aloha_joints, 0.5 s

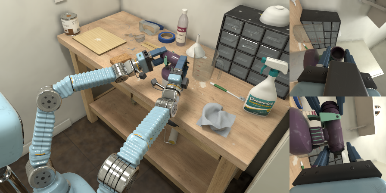R joints -41 27 -29 77 -19 -26 96, 719 -44 183, 88 34 33, -35 0 94, 56. L joints -10 24 10 75 -48 -20 108, 719 66 180, 83 -48 28, -32 1 95, 46. Torso joints 242. Camera 40 -485 731, 52 52 -68, 71 -71 0
[-0.170, 0.419, 0.169, 1.305, -0.844, -0.350, 1.884, 0.49, -0.718, 0.474, -0.506, 1.351, -0.330, -0.457, 1.668, 0.59, 0.242]

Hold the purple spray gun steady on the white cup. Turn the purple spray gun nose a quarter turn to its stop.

[-0.169, 0.418, 0.171, 1.306, -0.851, -0.346, 1.889, 0.42, -0.519, 0.437, -0.126, 1.126, -0.466, 0.172, 1.772, 0.59, 0.242]
